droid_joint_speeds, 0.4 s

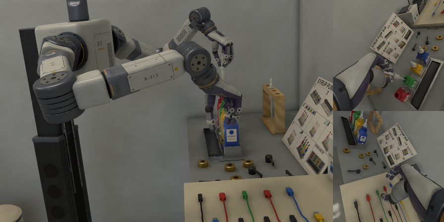R joints 65 63 -59 98 94 -65 -23, 560 -280 271, 0 1 -100, 61 79 1, 53, tips 15 13 124, 24 81 126, 7 81 125, -10 40 66, -21 39 59. L joints 38 58 -11 116 68 -93 13, 511 331 341, -1 0 -100, -95 32 1, 7, tips 15 -35 124, 24 -56 125, 6 -56 124, -10 -43 56, -22 -42 51. Torso joints 735. Base. Camera 667 -1284 587, -24 94 -26, 97 23 -9

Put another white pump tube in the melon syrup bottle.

[0.00, 0.00, 0.00, 0.00, 0.00, 0.00, 0.00, 0.45, 0.000, 0.000, 0.000, 0.000, 0.000, 0.000, 0.000, 0.000, 0.000, 0.000, 0.000, 0.000, 0.000, 0.000, 0.000, -0.56, 0.00, 0.04, 0.03, -0.23, 0.44, -0.08, 1.00, 0.000, 0.000, 0.000, 0.000, 0.000, 0.000, 0.000, 0.000, 0.000, 0.000, 0.000, 0.000, 0.000, 0.000, 0.000, 0.000, 0.000, 0.000, 0.000]
